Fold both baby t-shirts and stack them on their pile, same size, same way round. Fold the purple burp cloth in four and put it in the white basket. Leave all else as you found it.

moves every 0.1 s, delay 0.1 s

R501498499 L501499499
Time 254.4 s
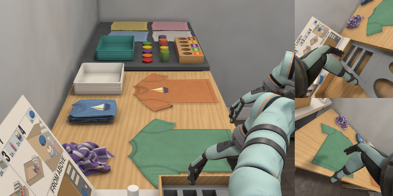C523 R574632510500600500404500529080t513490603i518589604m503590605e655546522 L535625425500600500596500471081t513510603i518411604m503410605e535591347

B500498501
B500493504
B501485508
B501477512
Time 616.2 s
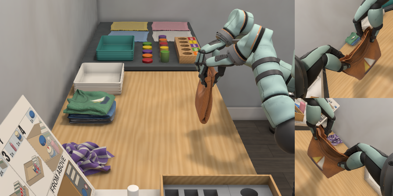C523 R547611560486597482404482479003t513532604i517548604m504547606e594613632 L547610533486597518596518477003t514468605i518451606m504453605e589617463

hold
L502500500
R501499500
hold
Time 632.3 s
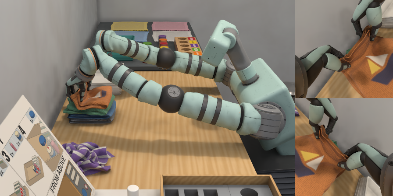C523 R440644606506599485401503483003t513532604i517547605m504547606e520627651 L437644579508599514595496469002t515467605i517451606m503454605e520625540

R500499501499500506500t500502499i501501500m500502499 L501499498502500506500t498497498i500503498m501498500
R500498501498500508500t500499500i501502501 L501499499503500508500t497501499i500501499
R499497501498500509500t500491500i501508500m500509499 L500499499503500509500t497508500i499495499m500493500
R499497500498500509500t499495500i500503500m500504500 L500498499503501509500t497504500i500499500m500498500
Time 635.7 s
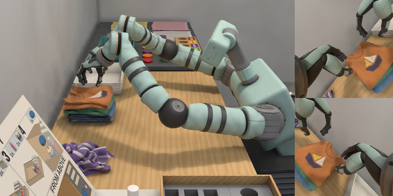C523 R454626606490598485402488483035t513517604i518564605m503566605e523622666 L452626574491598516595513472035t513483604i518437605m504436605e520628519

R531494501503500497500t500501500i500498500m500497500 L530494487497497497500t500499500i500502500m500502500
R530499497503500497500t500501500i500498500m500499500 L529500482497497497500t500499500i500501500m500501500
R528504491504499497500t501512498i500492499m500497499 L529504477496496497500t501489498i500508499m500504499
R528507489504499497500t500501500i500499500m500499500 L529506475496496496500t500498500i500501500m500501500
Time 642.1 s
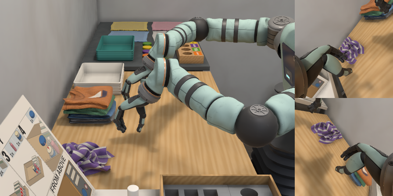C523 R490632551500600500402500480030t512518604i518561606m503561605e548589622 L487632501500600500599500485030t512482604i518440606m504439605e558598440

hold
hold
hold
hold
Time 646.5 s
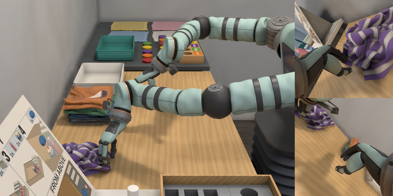C523 R496638567500600500400500501028t512519604i518560606m503560605e553590634 L470660503500600498543502590026t512480604i518442606m504441605e546605488

L503505497500496501500
R501498499 L503505498
L502504499
L502503499
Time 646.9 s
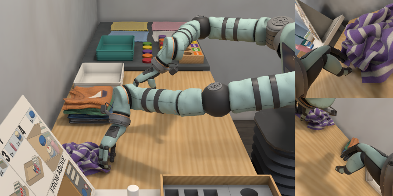C523 R496638567500600500400500501028t512519604i518560606m503560605e553590634 L470663503499600498538502592026t512480604i518442606m504441605e547606492

L503501499
Li500499500
hold
R500499499
Lt500498500i500501500m500502500
L503501498t501495499i500504499
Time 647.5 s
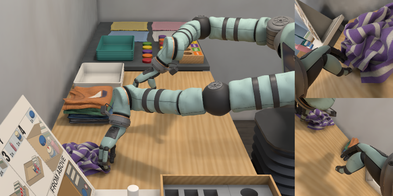C523 R496638567500600500400500501028t512519604i518560606m503560605e553590634 L470663503499600498538502592026t512480604i518442605m504441605e547606494

L502501497t501486497i500509498m500504499
Lt503476492i499515495m500507497
L502500497t503476491i499516495m500508497
L503499497t503479490i499515494m500509497
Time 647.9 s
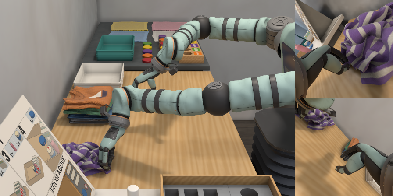C523 R496638567500600500400500501028t512519604i518560606m503560605e553590634 L469664502499600498538502592001t514464600i517453602m504447603e547606494

L503498497500500500500t502484491i500513494m500507498
L503498497t503484492i500514494m500506499
L503498497t499512506i501497503m500497504
L502498497t500511506i500495503m500494504
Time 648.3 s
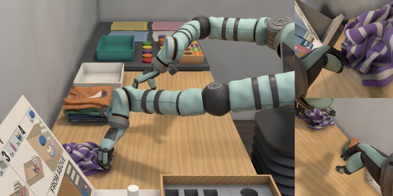C523 R496638567500600500400500501028t512519604i518560606m503560605e553590634 L469664502499600498538502592000t513458598i518454603m503455601e547606494

L502499497t501500502i500502500m500498502
L503499497t500504502i500499501m500500501
L503499496t501494498i500503499m500502500
L502499496t502484493i499510496m500505498
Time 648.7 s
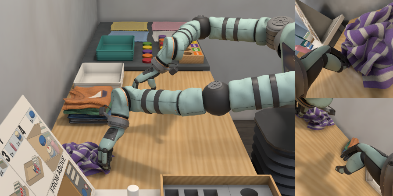C523 R496638567500600500400500501028t512519604i518560606m503560605e553590634 L469663501499600498538502592000t513465603i517454604m504452604e547606494

Lt504472484i499518491m500509496
L503499498t504474484i499517491m500508496
Li499517491
Li499517491m501507497
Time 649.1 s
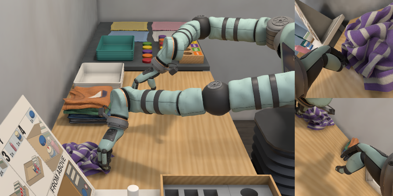C523 R496638567500600500400500501028t512519604i518560606m503560605e553590634 L469663500499600498538502592000t511457600i518456603m503456603e547606494

Lt501506504i500499502m501501502
Lt501506505
Lt501504504i500500502m500502502
Lt501499502i500503501m500504501
Lt501497500i500504499m500505500
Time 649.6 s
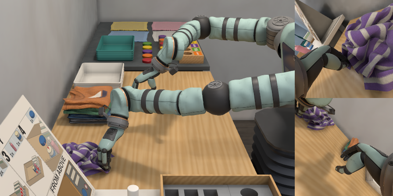C523 R496638567500600500400500501028t512519604i518560606m503560605e553590634 L469663500499600498538502592000t512462604i518456605m503457605e547606494

Li500506499
Lt503484494i498512495m501507497
Lt504475489i497516492m501509495
L505498498498496501500t503482493i498512495m501505497
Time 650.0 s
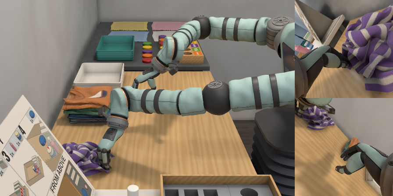C523 R496638567500600500400500501028t512519604i518560606m503560605e553590634 L469663500499600498538502592000t511462605i518458605m503461605e547606494

L506494497496493502500t502493497i499506498m500500499
L506493499497495501500t501508500i500496500m500492500
L506495503t501508501i499497500m499498500
L506496504t501507500i500496500m499493501
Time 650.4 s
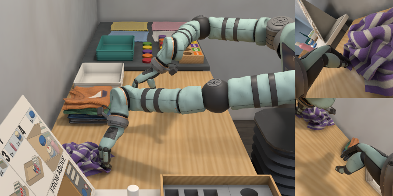C523 R496638567500600500400500501028t512519604i518560606m503560605e553590634 L469662500498600494532506595000t512460604i518457606m504460604e547605497

L506497504501500500500t500503500m499497501
L506498504t501505500i500494500m500492501
L505499502t501510500i500488500m500489500
L505500501t501515500i500484500m500485500
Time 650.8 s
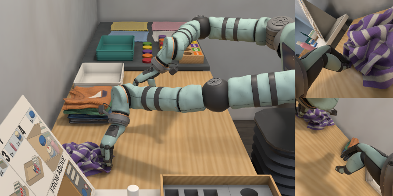C523 R496638567500600500400500501028t512519604i518560606m503560605e553590634 L470662502498600495532505595000t512467604i518456606m503454605e547605498

L504501500t500512500i500486500
L504502499
L504503498
L504502498
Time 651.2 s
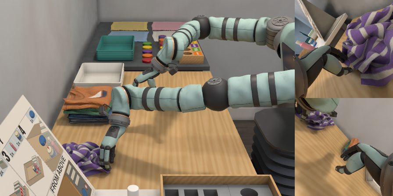C523 R496638567500600500400500501028t512519604i518560606m503560605e553590634 L470663503498600495532505595028t513481604i518440606m503440605e548605500

hold
hold
Lt500502501
hold
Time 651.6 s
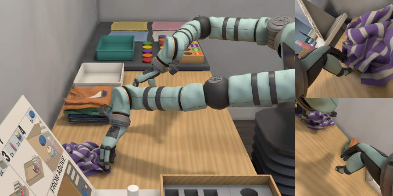C523 R496638567500600500400500501028t512519604i518560606m503560605e553590634 L470663503498600496532505595029t513481604i518439606m503440605e548605501

L504502498t500503501
Lt500501500i500502499
L504502497m500501500
L503502496500500500500t500499500i500503500m500502500
Lt500495500i500503500
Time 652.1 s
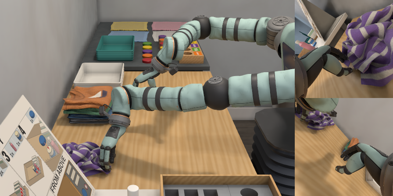C523 R496638567500600500400500501028t512519604i518560606m503560605e553590634 L470663502498600496532505595028t513482604i518441605m503440605e548605501

Lt501485497i499509498m500504499
L503502496t502474492i499515495m501507497
L503501495t503471489i499517494m501509497
L503499496499500500500t503479490i500513495m500508497
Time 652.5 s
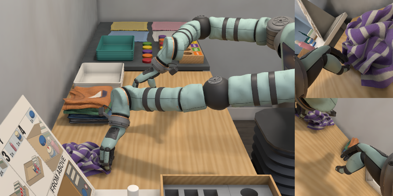C523 R496638567500600500400500501028t512519604i518560606m503560605e553590634 L470664502499600496532504595003t514465601i517453602m504446603e548605501

L504498497t502487494i500509497m500506499
L504498498499500501500t502490496
L504498497t502490496i499510496m500505499
L504498497499500500500t502491496i499510496m500505499e502499508
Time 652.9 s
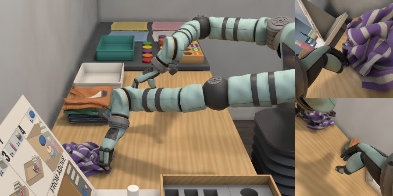C523 R496638567500600500400500501028t512519604i518560606m503560605e553590634 L470664501498600495532506595000t513459599i518454603m504450603e548605501

L503499496499500500500t502492497i499509497e503498513
Lt501493497e502500509
L504498497499500501500t502490496i500510496m500505499
Li500511496
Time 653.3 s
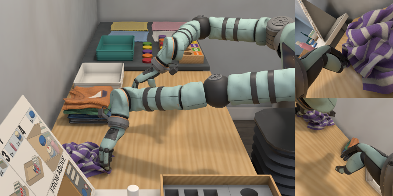C523 R496638567500600500400500501028t512519604i518560606m503560605e553590634 L469664500498600493532507595000t513460600i517454603m503452603e549605504

L504499496498500501500t502486493i500513494m501506498
L504498496498500501500t503481490i499517492m501508497
L504498497498500501500t503480488i499517491m501508496
L505498497497500501500t503479488i498518491m501509496e499503494
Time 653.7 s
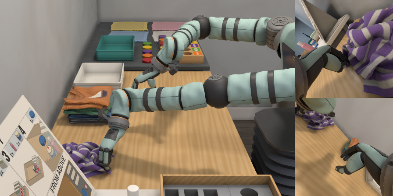C523 R496638567500600500400500501028t512519604i518560606m503560605e553590634 L469663499497599490531510594000t514459600i518455604m503453604e549605504

L505498497497500501500m501510496e498504490
Li498519490e499503493
Lt503479487m500510495
L504499498i498520490
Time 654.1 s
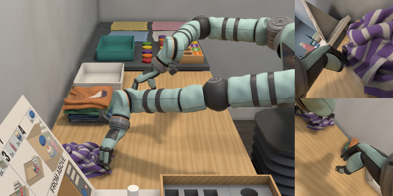C523 R496638567500600500400500501028t512519604i518560606m503560605e553590634 L469663499496599487531513594000t514458600i518455604m504454604e548606501

hold
Lm500510495
Li498520489
Lt504478487
hold
Lm501510495
L504496499501502500500t504478486m501511495
L503493499502504499500i498521489
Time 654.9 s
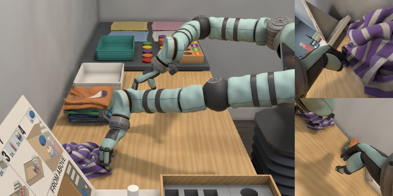C523 R496638567500600500400500501028t512519604i518560606m503560605e553590634 L469663499496599487532513594000t513458601i518455605m504454604e548606501

L503492498502504499500
L505490499502505500500m500511494
L506488499502509499500t504477486
L508488498503512498500i498521488
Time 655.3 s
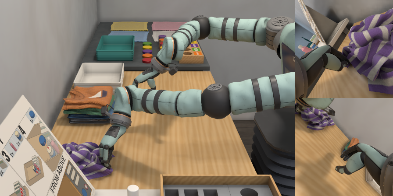C523 R496638567500600500400500501028t512519604i518560606m503560605e553590634 L470660499496599490539511591000t514458601i518456605m504454605e546606490

L508489498504514498500
L508488498503514498500
L506492498502509499500t504477485i498522488
L503496499m500511494
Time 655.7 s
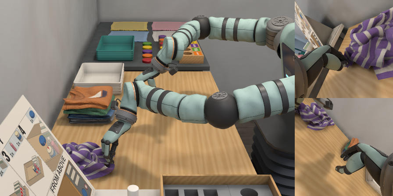C523 R496638567500600500400500501028t512519604i518560606m503560605e553590634 L473656498497600495557506582000t514458601i518455605m504455605e546605474

hold
hold
hold
hold
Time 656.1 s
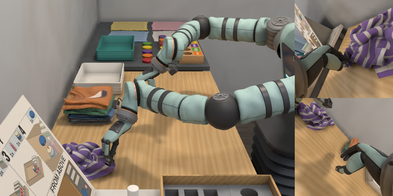C523 R496638567500600500400500501028t512519604i518560606m503560605e553590634 L473656498497600495558505582000t514458601i518455605m505455605e547605472

hold
hold
hold
R500500499500502500500t500499500i500501500m500501500 L503497500500507500500
R499502497500504500500 L505495499501514499500
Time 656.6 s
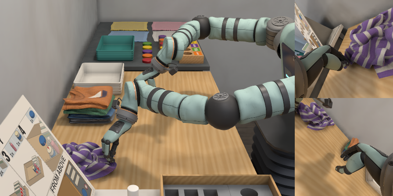C523 R496638567500600500400500501028t512519604i518560606m503560605e553590634 L473656498497600496558505582000t514458601i518455605m505457603e547605472

R498502496500505500500 L506495498501516499500
R498502495500506500500 L505495498501516499500
R499502496500506500500 L505495499501516499500
R499502497500505501500 L505495500501516498500
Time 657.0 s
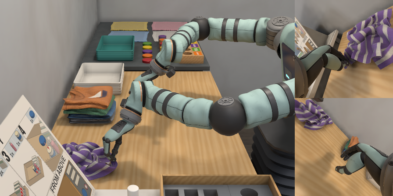C523 R495639565500600500400500508030t512518604i518561606m503561605e552591631 L474654498497600497574504567000t514458601i518455605m505457603e548605464

R498502497500505501500 L505494500501516498500
R498502497500506500500 L504494499501516499500
R498502496500506500500 L504495498501516499500
R498503496500505500500 L505496499501516499500e505496487
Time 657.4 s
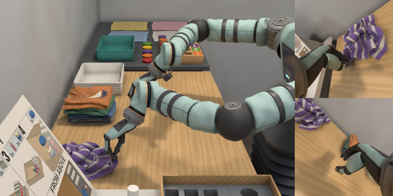C523 R494641564500600499401500517030t512518604i518561606m503561605e550591628 L476653498499600498589502546000t514458601i518455605m505458603e551604456

R498502497500505500500 L505496500501516499500
R499502497500505500500 L505496500501517500500
R499502496500504500500 L505497500501517500500
R499502496500504500500 L505497500500517500500
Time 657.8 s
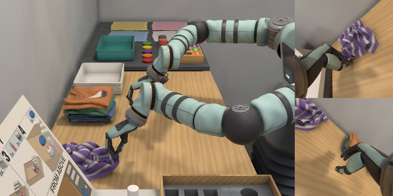C523 R492643562500600499403500525030t512518604i518561606m503561605e549592624 L477652498500600500597500523000t514458601i518455605m505458603e554603449

R498502496500505501500 L505496500500517500500
R498501496500505501500 L505496500500517500500
R499501496500504500500 L505497500500517500500
R499502497500504500500 L505497500500517500500
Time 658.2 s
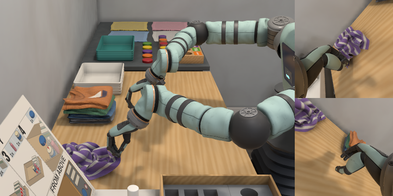C523 R491644560500600499405500531030t512518604i518561606m503561605e548593620 L479651498500600500600500496000t514458601i518455605m505458603e556603444

R499502497500505500500 L505497500501517500500
R499501496500504500500 L505497500500516500500
R499500498 L503497500500510500500
R501499500500501500500
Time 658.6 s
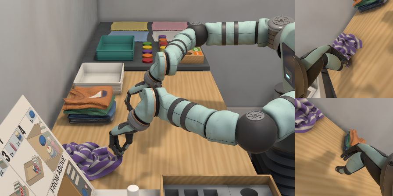C523 R490646559500600500407500537030t512518604i518561606m503561605e547593617 L481650497499600500596500471000t514458601i518455605m505458603e559603441

hold
hold
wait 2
L501499501
R501499501 L501499502
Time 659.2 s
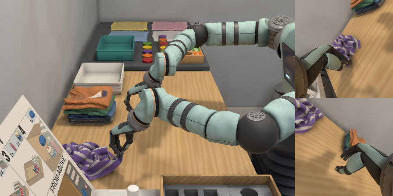C523 R490646558500600500408500538030t512518604i518561606m503561605e547593616 L481650497500600500595500468000t514458601i518455605m505458603e559603440

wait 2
R501498501
hold
B500504500
B500517500
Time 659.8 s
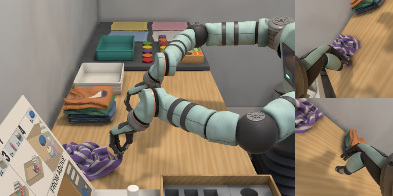C523 R490646559500600500408500538030t512518604i518561606m503561605e547593616 L481650498500600500595500468000t514458601i518455605m505458603e559603441

B501532500
B501543500
B501547501
B501543501
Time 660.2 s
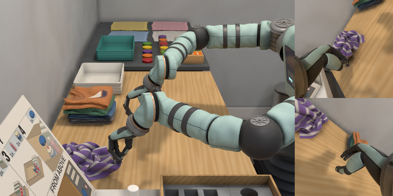C523 R490646547500600499408501538030t512518604i518561606m503561605e546593604 L480650486500600500595500469000t514458601i518455605m505458603e559603428

B501530500
B500514500
hold
hold
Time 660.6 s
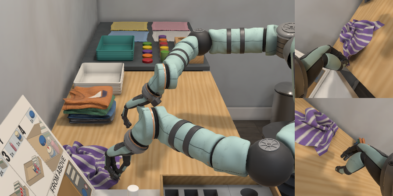C523 R489646531500600500408500538030t512518604i518561606m503561605e546593591 L480651470500600501595501469000t514458601i518455605m505458603e558603415

hold
hold
hold
hold
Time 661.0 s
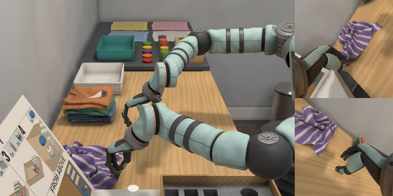C523 R489646533500600499408501538030t512518604i518561606m503561605e546593591 L480650472500600500595500469000t514458601i518455605m505458603e558603415

hold
hold
hold
hold
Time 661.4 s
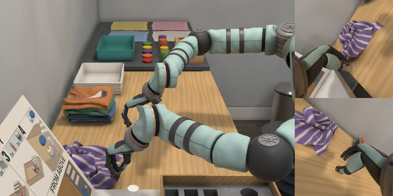C523 R489646533500600500408500538030t512518604i518561606m503561605e546593590 L480650472500600500595500469000t514458601i518455605m505458603e558603415

hold
R497503493500500501500t500499500i500501500m500501500
R492508486
R491510483501500502500
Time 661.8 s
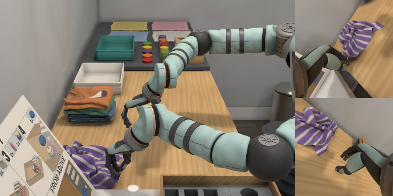C523 R488647532500600500408500538031t512518604i518561606m503561605e546594589 L480650472500600500595500469000t514458601i518455605m505458603e558603415

R491509482
R491509483500500502500
R492509484500500502500
R494510487500500502500
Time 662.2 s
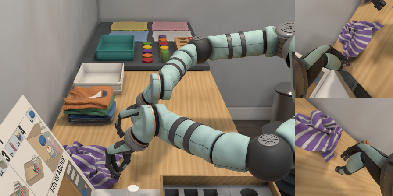C523 R483652524498600501408498538032t512517604i518562606m503562605e545597579 L480650472500600500595500469000t514458601i518455605m505458603e558603415

R495510490500500502500
R496510492
R497510493500500501500
R498508496
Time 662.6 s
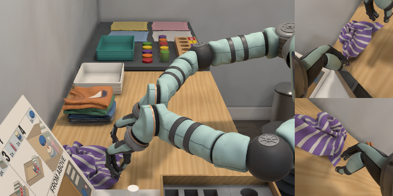C523 R480657519496600501408496538032t512517604i518562606m503562605e545601571 L480650472500600500595500469000t514458601i518455605m505458603e558603415

R499506500
R500505502
R501505502
R501504501
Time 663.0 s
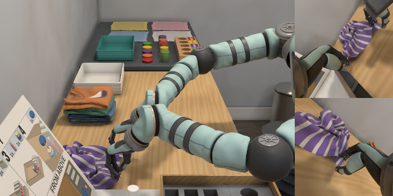C523 R479661517496600501408496538032t512517604i518562606m503562605e546603569 L480650472500600500595500469000t514458601i518455605m505458603e558603415

R501504501
R501503501
R502503501
hold
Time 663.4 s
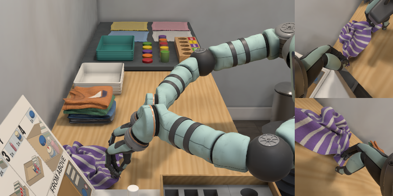C523 R479663517496600501408496538032t512517604i518562606m503562605e546604568 L480650472500600500595500469000t514458601i518455605m505458603e558603415

hold
Rt501499501
hold
Ri500499500m500499500
R500502502t501504499i500496499m500498499
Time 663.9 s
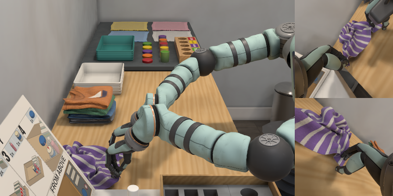C523 R479663517496600501408496538031t512518604i518562606m503562605e546604568 L480650472500600500595500469000t514458601i518455605m505458603e558603415

R499502502t500502500i500497500m500497500
R499501502t501506499i500496499m500498499
R499501502t501515497i499492498m500496499
R499501502t503525493i499486496m500493498
